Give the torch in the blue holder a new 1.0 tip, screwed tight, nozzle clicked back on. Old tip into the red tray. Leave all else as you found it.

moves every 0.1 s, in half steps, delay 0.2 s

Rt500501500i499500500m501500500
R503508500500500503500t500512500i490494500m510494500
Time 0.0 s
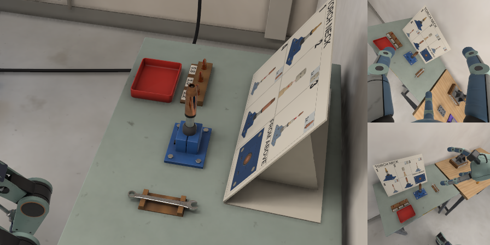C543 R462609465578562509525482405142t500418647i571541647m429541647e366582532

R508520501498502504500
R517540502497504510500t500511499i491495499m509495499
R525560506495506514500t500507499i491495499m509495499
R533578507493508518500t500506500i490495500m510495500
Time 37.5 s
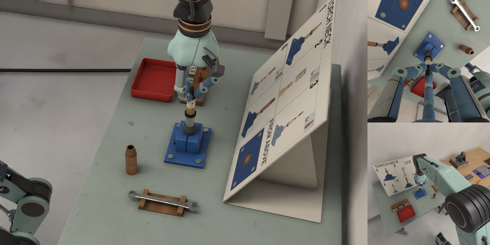C543 R509688473500600500400500502007t500488646i509505646m490506646e428602493

R500498500500400500500
R498498501500388500500t500508497m510494495
R498498501500390500500t500509496i491493494m512494494
R500498500498388501500t500510495i489491493m513495493
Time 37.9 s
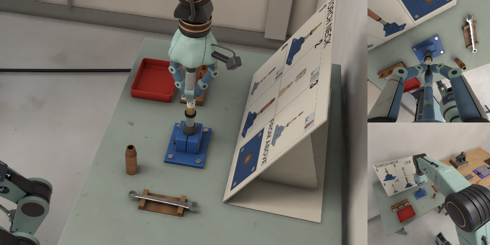C543 R510688473500600500413500451006t500488646i508506646m490505646e428602493

R500498500498388501500i489490492m514495493
R500498500500388500500m514496493
R498498501500388500500
R498498501500390500500
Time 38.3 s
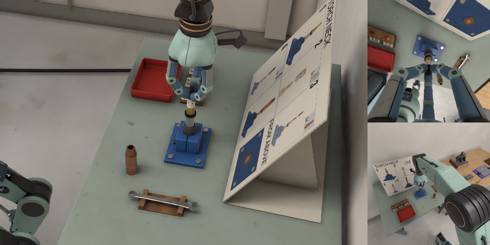C543 R510688473500600499478499402005t500489646i508507646m491504646e428602493

R498498501500390500500
R498498501500388500500
R497498500500388500500i489489492m514496492
R497498500500390503500
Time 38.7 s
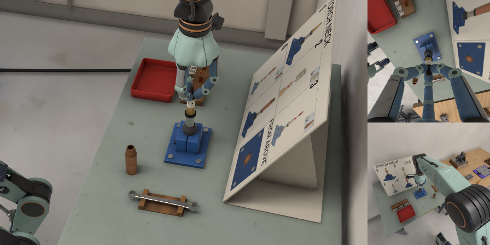C543 R510688473500600500558500418005t500489646i508507646m491504646e428602494

R497498500498390501500
R498498501500386500500i490489492m514496492
R498498501500388500500
R499500498498390501500i489488492m514497492
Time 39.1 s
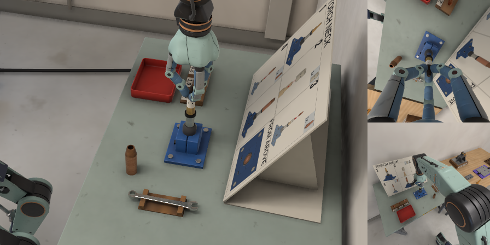C543 R510688473500600500599500488005t500489646i508507646m491505646e428602494

R497498500498388501500
R497498500500388500500i490488493
R497498500500388500500i490488492
R497498500498390501500
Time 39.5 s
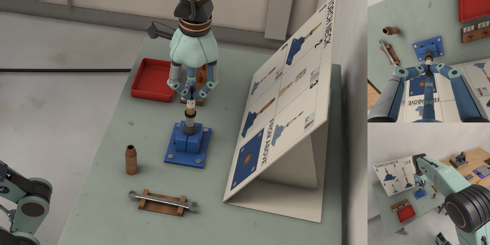C543 R510688473500600500576500565005t500489646i508507646m491505646e428602494

R497498500498388501500
R499498498500388500500
R499498498500388500500
R497498500498386501500
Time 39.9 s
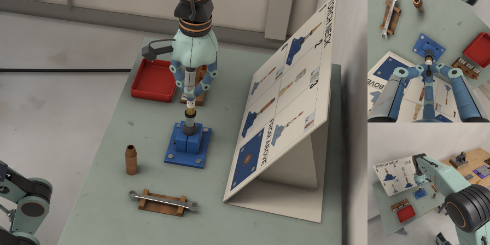C543 R510688473500600500503500600005t500489646i509506646m491506646e428602494

R499498498498388501500i489489492m515497493
R499498498500388500500
R499498498500416500500
R499498498500460500500
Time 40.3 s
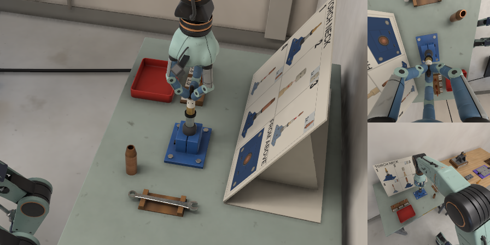C543 R510688473499600500427500569005t500489646i509506646m491506646e428602493

hold
hold
Rt500507496i491492494m510498494
R499500498499502498500t500502499i497497498m504499498
R499500498499506498500t500499500i501501500m499500500
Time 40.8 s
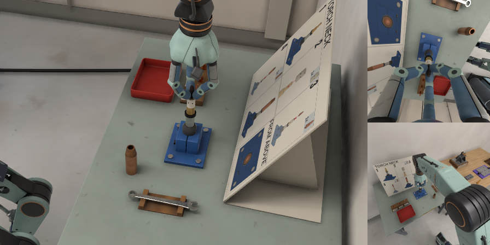C543 R510688473499600500411499546005t500489646i509505646m492506646e428602493

R499498498500514500500t500497500i503502500m497501500
R499500498501550502500t500497500m498502500
R500500500500590500500i502501500
R500500500500606500500
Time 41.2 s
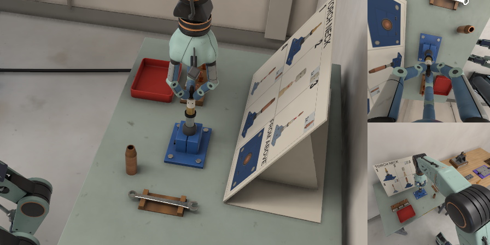C543 R509688473500600500416500554010t500486646i511507646m489507646e428602494

R500500500500610500500
R500500500500612500500t500501500
R500500500500612500500m500499500
R500500500500610500500
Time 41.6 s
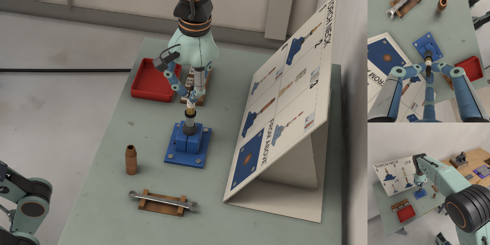C543 R509688473500600500479500598013t500485646i512507646m489509646e428602493

R500500500500610500500
R500500500502612499500
R500500500502610499500
R500500500500610500500m499500500
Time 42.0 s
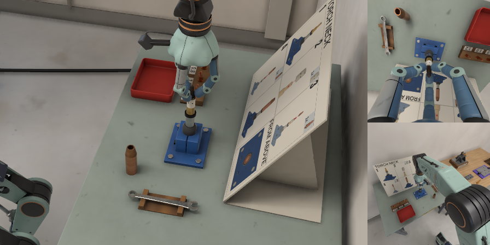C543 R509688473500600500558500581012t500486646i512507646m488509647e428602494

R500500500500608500500t500499500i501500500
R500500500500610500500m498500500
R500500500500610500500t500498500
R500500500500610500500t500499500
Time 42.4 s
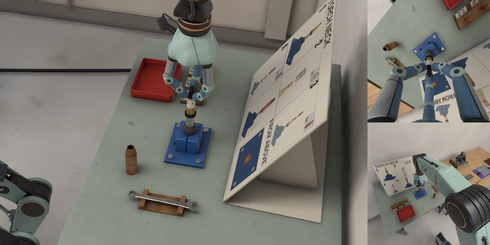C543 R509688473500600500599500512013t500486646i512507646m488508647e428602494

R500500500502612499500i501501500
R500500500502612499500
R500500500500610500500
R500500500500612500500
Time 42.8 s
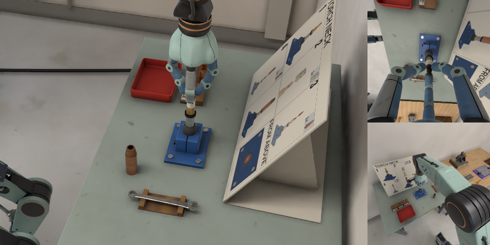C543 R509688473500600500576500435015t500484646i513508646m487508647e428602493

R500500500500612500500
R500500500500610500500
R500500500500610500500
R500500500499610498500
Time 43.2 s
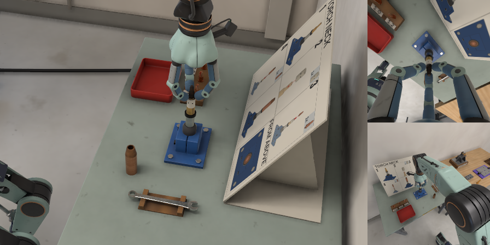C543 R509688473499600500504500400015t500484646i514508646m487508647e428602493

R500500500499612498500
R500500500500612500500
R500500500502610499500
R500500500500610500500
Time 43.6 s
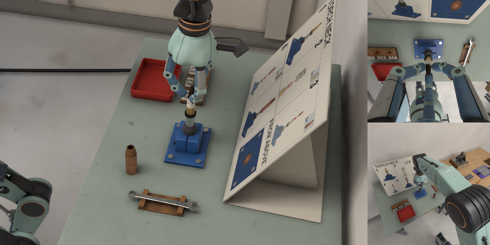C543 R509688473500600500429500430015t500484646i514508646m487508647e428602494

R500500500500604500500
R501500502500564500500
R500500500500522500500
R500500500
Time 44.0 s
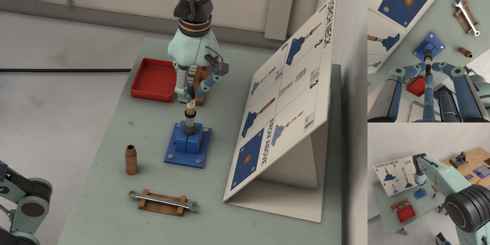C543 R509688473500600500400500499015t500484646i514508646m487508647e428602493

hold
Rt500504500i497498500m504497500
hold
Rt500504500i497498500m504497500
Rt500499500i496498500m505497500
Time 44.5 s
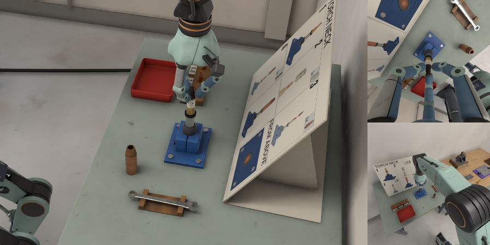C543 R509688473500600500400500503014t500485646i514508646m487508647e428602493

Rm501500500
Ri496498500m500500499
Rt500504499i497498498m506497497
Rt500508497i493496495m511494494
R500500500500492500500m510494495
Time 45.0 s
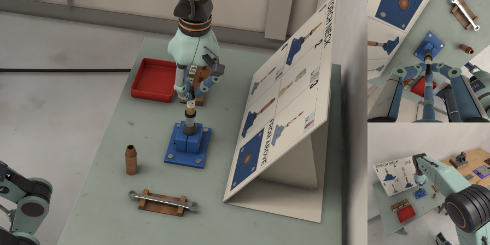C543 R509688473500600500400500503009t500485647i509506647m489506647e428602493

R500500500500454500500t500507497i492495495m511494494
R500500500500412500500t500507497
R500500500500392500500t500508496i491495495m511493493
R500500500500388500500t500509496i490494494m512492493
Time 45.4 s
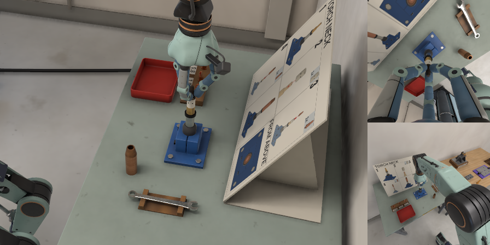C543 R509688473500600500402500480006t500488646i509505646m491506647e428602493

R500500500500390500500t500510495i488494493m513491492
R500498500500390500500
R500498500500388500500i487494493m513491492
R500500500500388500500
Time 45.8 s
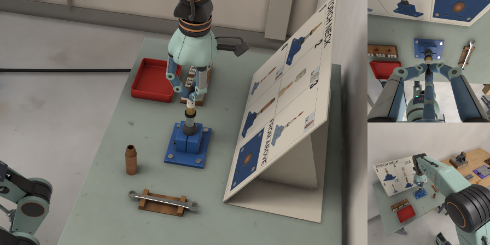C543 R509688473500600500449500414005t500488646i509505646m492506646e428602493

R500500500500388500500m513491491
R498498501500388500500
R498498501500390500500
R498500501500388500500
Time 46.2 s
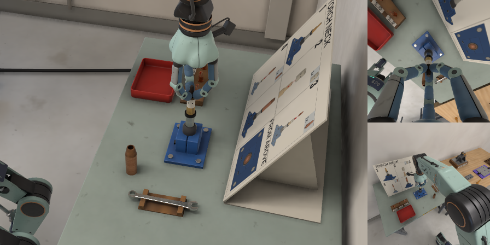C543 R510688473500600500530500404005t500488646i509505646m492506646e428602493

R498500501498388501500
R498498501498388501500
R498498501500390500500
R497500500500390500500
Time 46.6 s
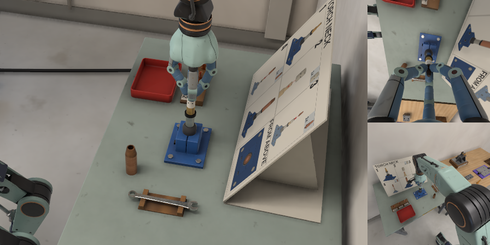C543 R510688473500600499591500458005t500489646i509505646m492506647e428602494

R497500500500388500500
R497498500500390503500
R497498500498390501500
R497500500498388501500
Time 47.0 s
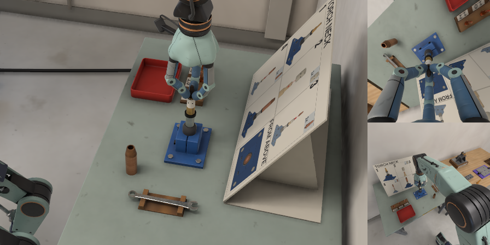C543 R510688473500600500592500539005t500489646i509506646m492506647e428602493

R497498500500388500500
R499500498500388500500
R499500498500388500500
R499498498498388501500i487495493m515490491
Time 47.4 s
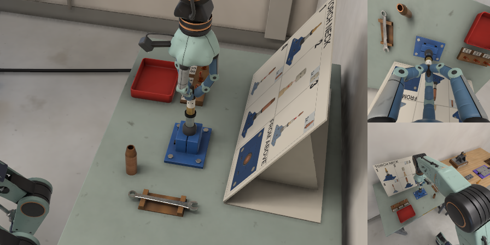C543 R510688473500600500534500594005t500489646i509506646m491506647e428602493

R499498498498388501500
R499498498500388500500
R499500498500388500500
R499500498499396498500
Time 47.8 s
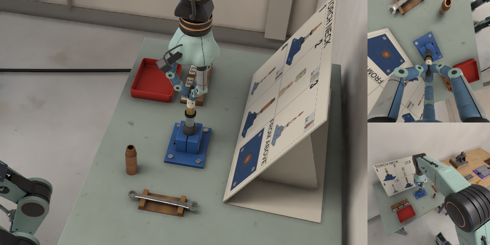C543 R510688473500600500453500588005t500489646i508506646m491506647e428602493

R499500498499436498500
R499500498500478500500
hold
hold
